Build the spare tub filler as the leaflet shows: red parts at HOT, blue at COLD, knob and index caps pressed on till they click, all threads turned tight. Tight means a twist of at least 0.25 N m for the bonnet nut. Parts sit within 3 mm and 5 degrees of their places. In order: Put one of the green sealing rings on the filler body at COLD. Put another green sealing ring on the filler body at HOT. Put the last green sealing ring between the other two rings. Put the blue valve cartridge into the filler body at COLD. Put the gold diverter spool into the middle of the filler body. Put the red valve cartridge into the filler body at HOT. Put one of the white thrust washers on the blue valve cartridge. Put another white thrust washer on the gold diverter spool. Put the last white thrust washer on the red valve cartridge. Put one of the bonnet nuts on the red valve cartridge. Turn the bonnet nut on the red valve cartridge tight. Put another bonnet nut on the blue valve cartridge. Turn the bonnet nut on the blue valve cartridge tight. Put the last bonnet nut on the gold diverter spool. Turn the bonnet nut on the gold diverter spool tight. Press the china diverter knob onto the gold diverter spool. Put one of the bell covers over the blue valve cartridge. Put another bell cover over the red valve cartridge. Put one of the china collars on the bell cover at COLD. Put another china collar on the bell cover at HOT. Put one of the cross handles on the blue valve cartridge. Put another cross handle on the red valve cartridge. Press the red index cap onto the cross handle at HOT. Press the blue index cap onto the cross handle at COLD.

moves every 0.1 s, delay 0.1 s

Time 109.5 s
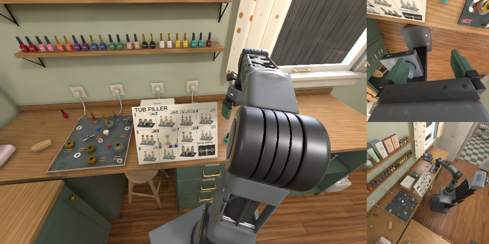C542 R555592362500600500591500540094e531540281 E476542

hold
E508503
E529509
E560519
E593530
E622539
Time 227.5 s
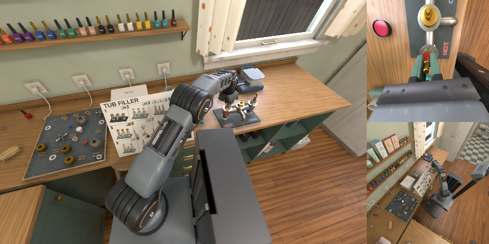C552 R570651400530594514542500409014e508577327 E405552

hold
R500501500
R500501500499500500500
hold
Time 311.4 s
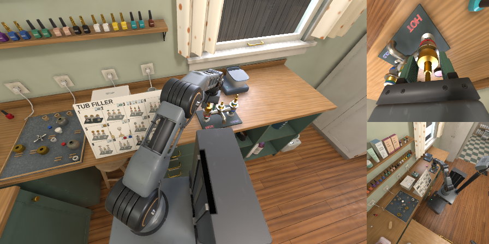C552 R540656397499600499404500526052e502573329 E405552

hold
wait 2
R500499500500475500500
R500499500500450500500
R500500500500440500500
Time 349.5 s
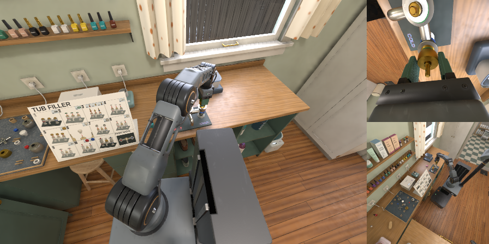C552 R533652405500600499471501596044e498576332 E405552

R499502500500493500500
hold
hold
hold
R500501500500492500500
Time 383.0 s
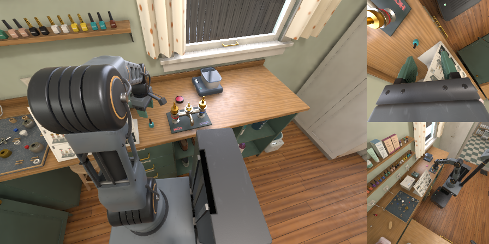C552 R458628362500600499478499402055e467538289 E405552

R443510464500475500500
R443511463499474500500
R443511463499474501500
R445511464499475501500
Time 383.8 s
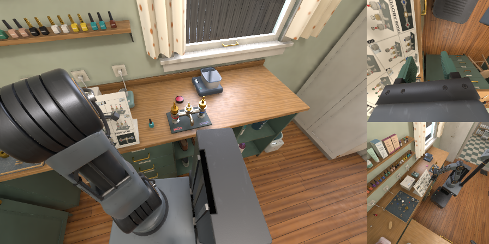C552 R415636334501600499545499411055e459538282 E405552

R483503490499493501500
R492502495
R497501498
R499500500500500500500
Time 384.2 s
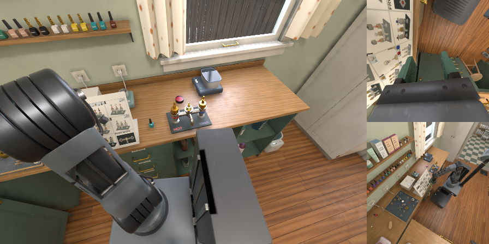C552 R404638328501600499558499419055e455538282 E405552

hold
hold
B506500500
B517500500
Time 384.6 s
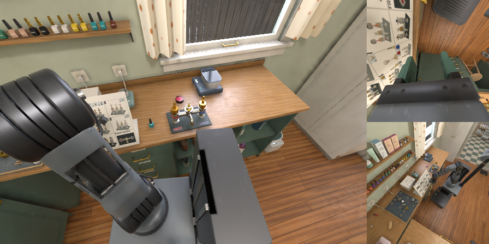C552 R404638328501600499558499419055e455538282 E405552

B530500500
B541500499
B551500499
B558500499
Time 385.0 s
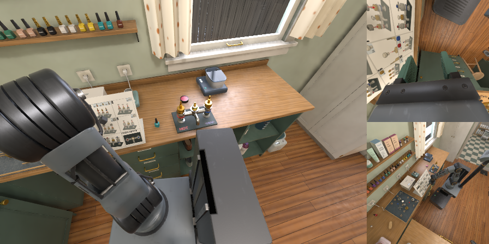C552 R404638328500600499558499419055e455538282 E405552

B563500499
B565500498
B565500498
B562500498
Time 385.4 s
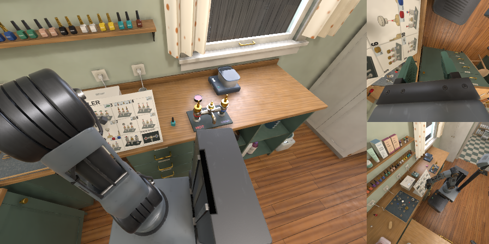C552 R404638328501600499558499419055e455538282 E405552

B557500499
B549500499
B539500499
B528500499
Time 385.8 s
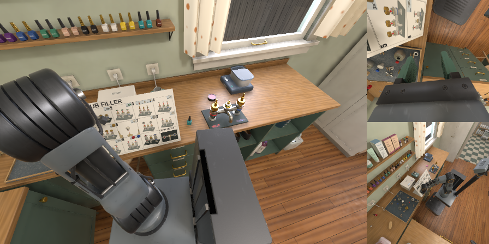C552 R404638328501600499558499419055e456538283 E405552

R501500500 B515500500
hold
hold
hold
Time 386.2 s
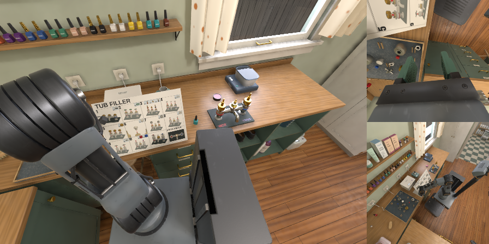C552 R404638328501600499558499419055e455538283 E405552

hold
hold
hold
R492504502500495500500
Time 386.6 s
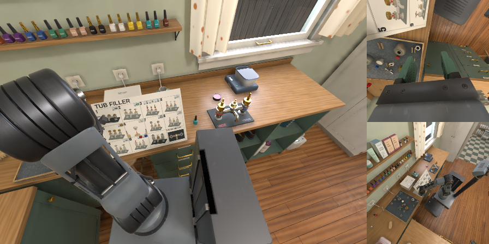C552 R404638328501600499558499419055e455538282 E405552

R482508504500490500500
R470513506500483500500
R462517507500478500500
R457519509500475500500
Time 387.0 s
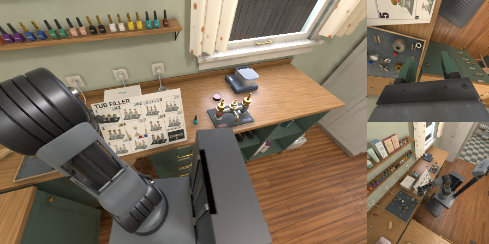C552 R397641329501600499569499428055e449540286 E405552

R456520509500475500500
R454522509500475501500
R452524510500474501500
R450525510500474501500
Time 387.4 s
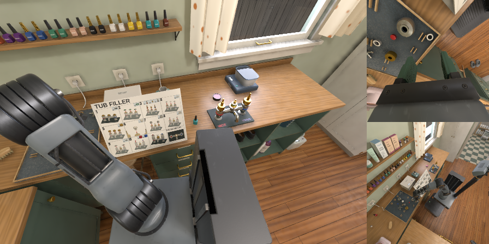C552 R379650333501600499591498458055e433549295 E405552

R450526510500475501500
R456522509500475501500
R464517507500475501500
R471512505500475501500
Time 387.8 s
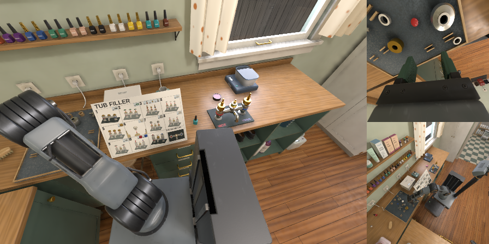C552 R358661338501600499600499494055e418564301 E405552

R476509505500475501500
R480507504500474500500
R483506503500474500500
R484504503500475501500
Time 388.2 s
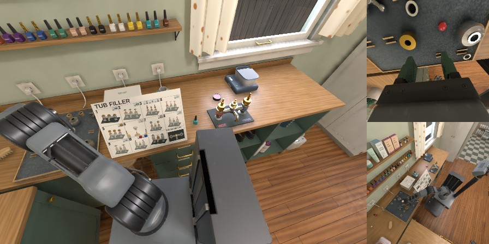C552 R348665340501600499595499532055e411574303 E405552

R485504503500475501500
R486504503500475501500
R487505502500475500500
R487508502500475500500
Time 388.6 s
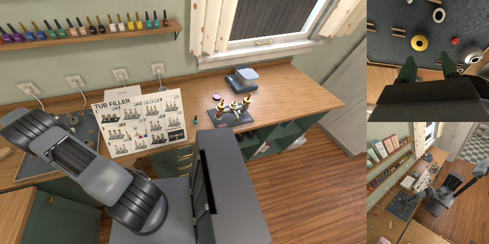C552 R341667341501600499576500565055e407581304 E405552

R487511502500476500500
R491512502500482500500
R495512501500490501500
R498508500500496501500
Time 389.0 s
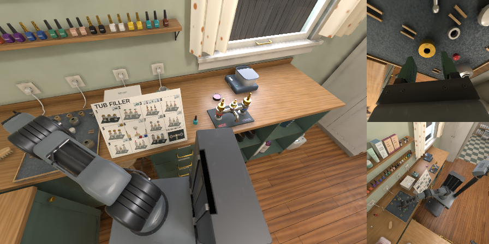C552 R336670342501600499553500585055e404589305 E405552

hold
hold
hold
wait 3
R499508501
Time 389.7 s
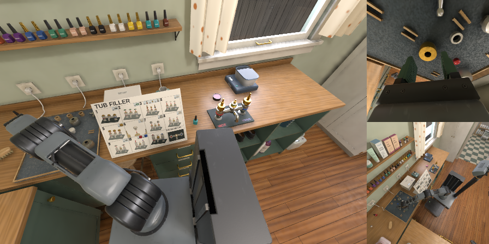C552 R335673342500600499548501588055e404590305 E405552

R499516501
R500519500501499499500
R500514500
R500508500500500500500
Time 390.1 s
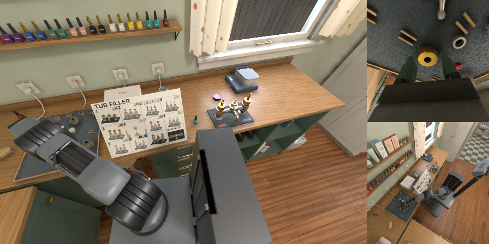C552 R335678342501600500547500588055e403593305 E405552

hold
hold
R500500499500500500460
R500500500500500500460
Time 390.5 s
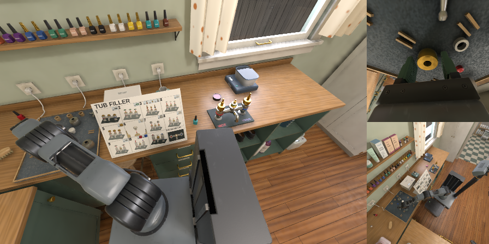C552 R335680342501600500547500588055e402595305 E405552

R500500500500500500460
hold
R500500500500500500460
R500500500500500500490
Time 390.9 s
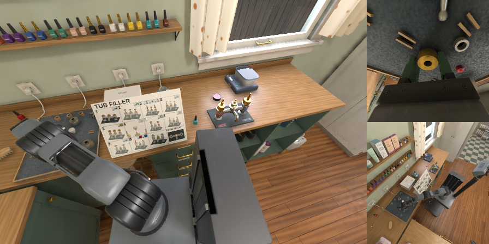C552 R335680342501600500547500588043e402595305 E405552

R500500500500500500490
R500500500500500500490
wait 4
R503492499
R509484498500499500500
R524476496500498500500
R541472494500497500500
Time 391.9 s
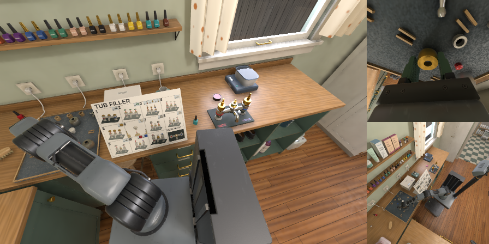C552 R336678342501600500547500588043e404591305 E405552

R551469492500496500500
R556468491500496500500
R557467490500496499500
R557467490500496499500
